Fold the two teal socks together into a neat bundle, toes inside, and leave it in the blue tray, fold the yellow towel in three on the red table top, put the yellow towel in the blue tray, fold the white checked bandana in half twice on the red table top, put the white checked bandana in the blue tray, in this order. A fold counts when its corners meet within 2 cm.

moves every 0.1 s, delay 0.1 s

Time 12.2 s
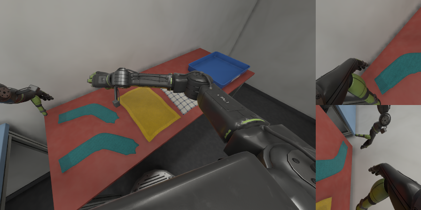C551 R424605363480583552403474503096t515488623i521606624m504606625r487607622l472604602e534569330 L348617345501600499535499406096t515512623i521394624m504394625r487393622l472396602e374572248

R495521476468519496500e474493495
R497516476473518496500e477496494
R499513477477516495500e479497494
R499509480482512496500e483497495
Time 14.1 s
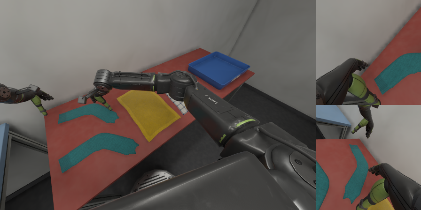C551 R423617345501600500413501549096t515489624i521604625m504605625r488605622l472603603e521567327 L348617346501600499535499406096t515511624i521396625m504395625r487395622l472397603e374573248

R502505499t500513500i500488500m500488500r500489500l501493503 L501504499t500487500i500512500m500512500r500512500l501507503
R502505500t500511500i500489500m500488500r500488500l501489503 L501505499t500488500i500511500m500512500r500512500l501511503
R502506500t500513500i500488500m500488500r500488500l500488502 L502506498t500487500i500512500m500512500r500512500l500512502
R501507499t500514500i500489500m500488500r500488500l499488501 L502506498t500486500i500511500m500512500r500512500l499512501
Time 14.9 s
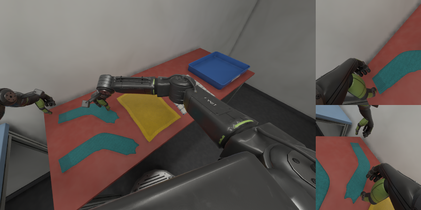C551 R423623345501600500413501549039t515520624i521575626m504573625r488574622l472576609e521570326 L349623345501600499535499406044t515481624i521423625m504422625r488422622l472420609e374575248

R502505499t500501500l500499500 L502505499t501488498i500508499m500505499
R501505499t501513498i500493499m500496499 L501504499t500499500i500501500m500502500
R501504499t500505499i500497499m500498499 L501504499t500489498i500506499m500503499
R501504500t500499500i500501500m499500500 L502503499t499506501i500497501m500499501
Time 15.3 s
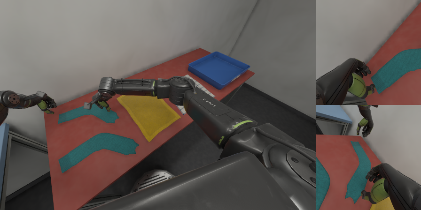C551 R423625345501600500413501549028t516526624i521569625m504570625r488572622l472574609e521572325 L349626345501600499535499406033t516476624i521428625m504426625r488425622l472423609e375576248

R502504500m500501501 L502503499
R502503499 L501502499
R501502499 L501502499
R501502499 L502502499
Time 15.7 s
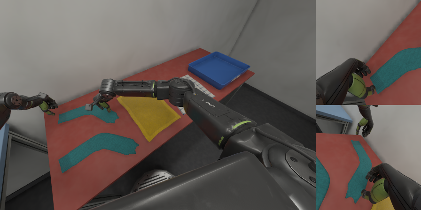C551 R423628345501600500413501549033t515523624i521571625m504571626r488572622l472574609e521573325 L349628345501600499535499406039t515480624i521426626m504425625r488425622l472423609e375577248

R501502498 L502502499
L501500499
R502499499
hold
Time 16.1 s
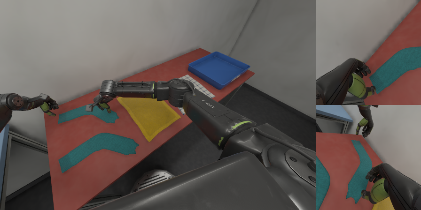C551 R423629345501600500413501549033t515522624i521571625m504571626r488572622l472574609e521573325 L349629345501600499535499406039t515480624i521426626m504425625r488425622l472423609e375577248

hold
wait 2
L502498499e500496502
L503497498
hold
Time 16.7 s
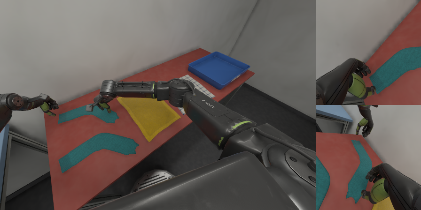C551 R423629345501600500413501549033t515522624i521571625m504571626r488572622l472574609e521573325 L349629345501600499535499406039t515480624i521426626m504425625r488425622l472423609e375576248

L502498499
hold
hold
R501502499 L502501500
R500511500 L501511501500499500500
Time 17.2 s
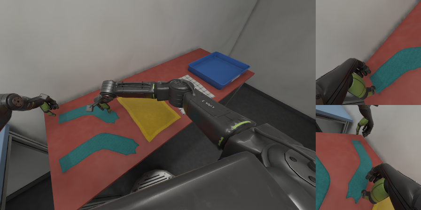C551 R423629345501600500413501549033t515522624i521571625m504571626r488572622l472574609e521574325 L349629345501600499535499406039t515480624i521426626m504425625r488425622l472423609e375576248

R500521500 L501521502500498500500
R499525500 L501527504500498501500
R499525500500499501500 L502526504500498501500
R500521500 L501521502
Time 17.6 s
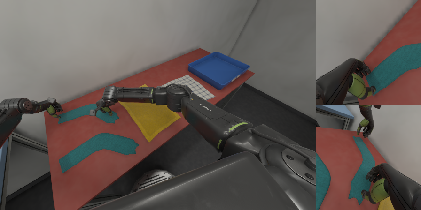C551 R422640345500600499413501548033t515522624i521571625m504571626r488572622l472574609e519579322 L349640347500600499538499408039t515480624i521426626m504425625r488425622l472423609e378581251

R501515499 L501515500500499500500
R501508499 L502507499
R502504499 L502502499
R502502499 L501501499
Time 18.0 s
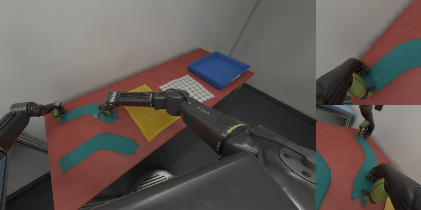C551 R422645345500600499412500548033t515522624i521571625m504571626r488572622l472574609e518582320 L349645347501600499539499408039t515480624i521426626m504425625r488425622l472423609e379583253

R502502499 L501502499
R501502499 L502502499
R501502499 L502502499
R501502499 L502501499
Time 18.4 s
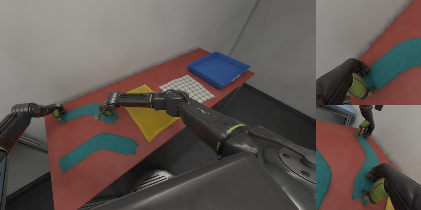C551 R422646345500600499412500548033t515522624i521571625m504571626r488572622l472574609e518582320 L349647347501600499539499408039t515480624i521426626m504425625r488425622l472423609e380583253

R502502499 L502501499
R502502499 L501502499
R502501500
L502500499
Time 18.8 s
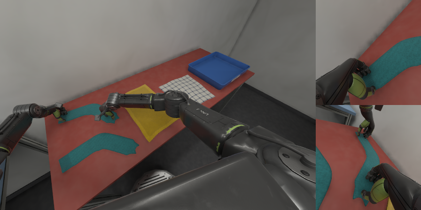C551 R422648345500600500412500548033t515522624i521571625m504571626r488572622l472574609e518583319 L349648347501600499539499408039t515480624i521426626m504425625r488425622l472423609e380584254

R501499499
hold
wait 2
R501500499 L501499499
R501501499 L501501499
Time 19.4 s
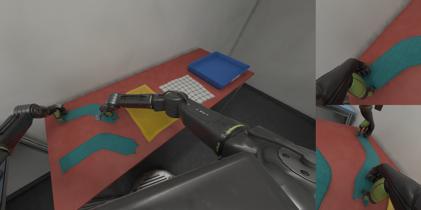C551 R422648346500600499412500548033t515522624i521571625m504571626r488572622l472574609e517583319 L349648347500600499539499408039t515480624i521426626m504425625r488425622l472423609e380584254

R502502499 L502502499
R502502499 L502502498
hold
Li500499500
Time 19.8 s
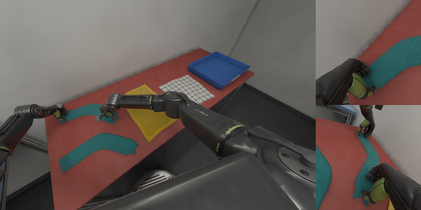C551 R422649346500600500412500548033t515522624i521571625m504571626r488572622l472574609e517584319 L349649348500600499539499408039t515480624i521426625m504425625r488425622l472423609e380584254

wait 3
R501500499
R501502499 L501502498
R501503499 Li501498500
Rm500501500 L502503498
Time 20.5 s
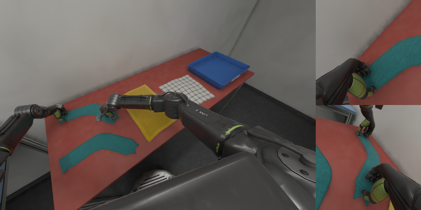C551 R422650346500600500412500548033t515522624i521571625m504571625r488572622l472574609e517584319 L349649348500600500539500408039t515480624i521426625m504426625r488425622l472423609e380584254

hold
hold
Rt500504500i500496500m500496500r500495500l500495500 Lt500495500i500504500m500505500r500505500l500505500
R500503500
Rt500504500i500495500m500496500r500494500l500495500 Lr500505500l500505500
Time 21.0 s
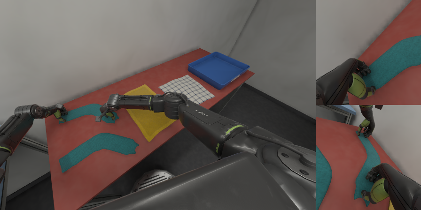C551 R421650346500600500412500548030t515523624i521569625m504569625r488570622l472571609e516584319 L348649348500600500539500408036t515478624i521427625m504428625r488428622l472426609e380584254

R500503500t500504500i500495500m500496500r500495500l500495500 Lt500496500i500504500m500504500r500505500l500505500
R500503501i500496500m500496500r500495500l500495500 Lt500496500m500504500r500505500l501505500
R500503501t500504500i500495500m500496500r500494500l500495500 Lt500496500i500503500m500504500r500505500l501505500
R500503501t500504500i500495500m500496500r500494500l500495500 Lt500496500i500503500m500504500r500505500l500506500
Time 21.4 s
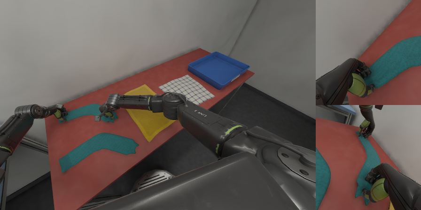C551 R420650346500600499412500548021t515527624i521564625m504564625r488563622l472565609e515584318 L349649348500600500539500408026t515473624i521431625m504433625r488434622l472432609e380584254

R500503501t500504500i500495500m500496500r500494500l500495500 Lt500496500i500503501m500504501r500505500l500505500
R500503501t500504500i500495500m500496500r500494500l500495500 L501503498t500496500i500503501m500504501r500505500l500505500
R500503501t500504500i500495500m500496500r500494500l500495500 Lt500496500i500504500m500504500r500505500l500506500
R500502501t500505500i500495500m500496501r500494500l501495500 Lt500495500i500505500m500505500r500505500l500505500
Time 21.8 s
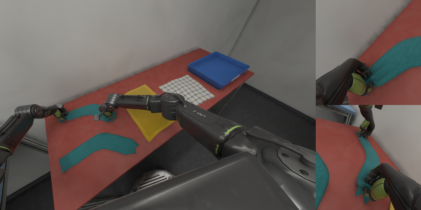C551 R419650347500600499412500548012t515531624i521558625m504559625r488555622l472559609e513584317 L348649348500600500539500408018t515469624i521435626m504437626r488440622l472439609e381584255

R500503501t500505500i500495500m500496501r500494500l501495500 Lt500495500i500505500m500505500r500506500l500506500
R500503501t500505500i500495500m500496500r500494499l500495500 Lt500495500i500504500m500505500r500506500l500506500
R500503501t500505500i500495500m500495500l500495500 Lt500495500i500505500m500505500r500506500l500506500
R500503501t500505500i500495499m500495500l500495500 Lt500495500i500504500m500505500r500506500l501506500
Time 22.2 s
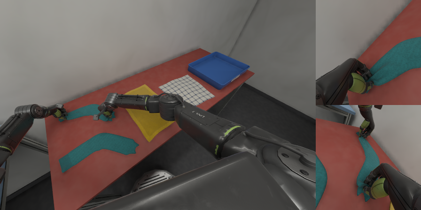C551 R418650348500600500412500548002t515536625i521552626m504553625r487548622l472553609e511583316 L348649348500600500539500408007t515464625i521441625m504443625r488447622l472446610e381584255

R500502501t500503500i500496499m500495500 Lt500494500i500504500m500505500r500505500
R500503501t500504499i500498499m500497500 Lt500493500i500505500m500505500
Rt500512497i500495498m500498499 Lt500491499i500505500m500506500
Rt501519494i499492497m500497498 Lt500496498i500506499m500501499
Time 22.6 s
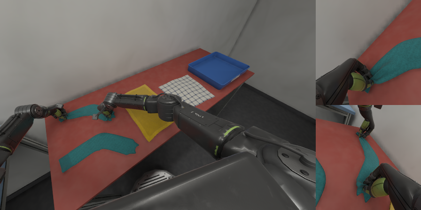C551 R417650348500600499412500548000t515534626i521549625m504549626r487547621l472549609e510583316 L348648348500600500539500408001t515462626i521445626m504447626r487453622l473451610e380584255

Rt502524492i499490496m500495497 Li500507499
Lt500496498i500507498
R502502500 Lt500489497i500504498m500504499
Lt501482494i499506497m500506498
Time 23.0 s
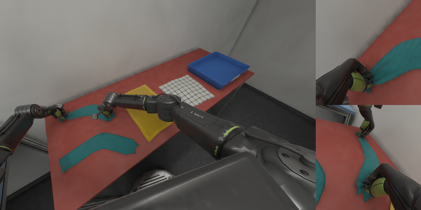C551 R417650348500600499412500548000t515537625i522550625m503549625r487547621l472549609e510583316 L348649348500600500539500408001t515464626i521448626m504447625r488453622l473451610e381584255

Lt502475492i499509496m500507498
Lm500507497
R501498499 L502499498
R501485499501500500500 L503487498t502477491
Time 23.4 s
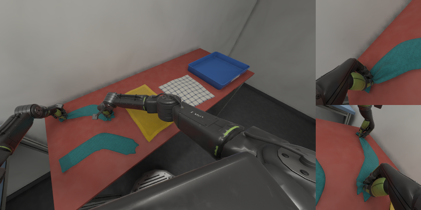C551 R417649348500600499412501548000t515537625i522550626m503549625r487547621l472549609e510583316 L349648348500600499539499408000t515461626i522446626m503447626r488453622l473451610e380584254

R502470498 L506472497
R508459496501499500500t502521492i497488495 L513459492500499501500
R515457495501497500500 L520455486500498501500
R521461494500496500500 L527460480501497500500i498513495
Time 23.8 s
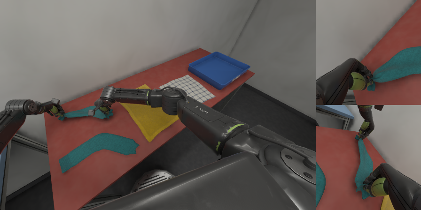C551 R420634347500600501411500546000t514538625i520551626m503548625r487547621l472549609e518577322 L354634344500600499540499408000t515459625i522445626m503451625r488453622l473451610e376579246

R525467493499496500500t503521492i500487495e526486516 L531467477500496500500
R528471494500495500500e528487515 L533472475499496500500
R529474494500495499500e528488512 L534473474500496499500
R528475494499495500500e526489510 L534474474500496499500
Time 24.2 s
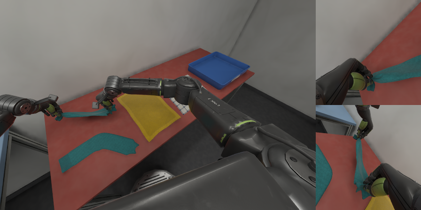C551 R431622345500600501408500540000t515538625i522550626m503549625r487547621l472549609e531572329 L367621334499600500546500411000t515459625i521445626m503451625r488453622l473451610e371574235

R525476494499495500500 L531476476499496500500
R522480495500496500500 L527479480499497500500
R516485496500497500500 L519484485500498499500
R509492498 L510492492500499499500
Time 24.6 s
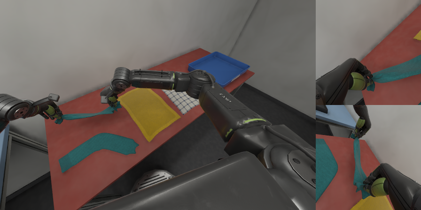C551 R440613343500600501406499535000t515538625i522550626m503549625r487547621l472548609e540568332 L378612325499600500550500413000t515459625i521445626m503451625r488453622l473451610e369571230

R503497499
L501499500
hold
hold
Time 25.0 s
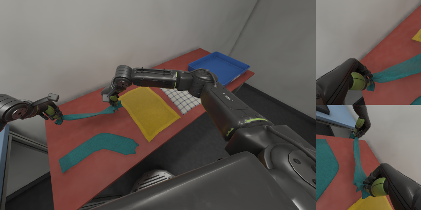C551 R441612343500600501406500534000t515538625i522550626m503549625r487547621l472548609e541568332 L379612325500600499550499413000t515459625i521445626m503451625r488453622l473451610e369571229

hold
R505503487500497500500 L506502487500497500500
R509507474500493500500 L509505474500494500500
R511511465499492500500 L511509465500493500500
R512513462499492500500 L513512462500493500500
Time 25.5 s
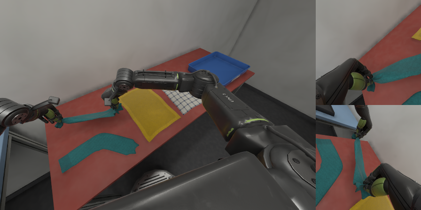C551 R443615335500600500404500528000t515538625i522550626m503549625r487547621l472549609e544570331 L381614317500600499555500416000t515459625i521445626m503451625r488453622l473451610e368569222

R512517461500493500500 L513516462500495500500
R512520463500495500500e506512497 L512519464500497500500
R511523466e505513496 L511522466500498500500
R511526467 L510525467
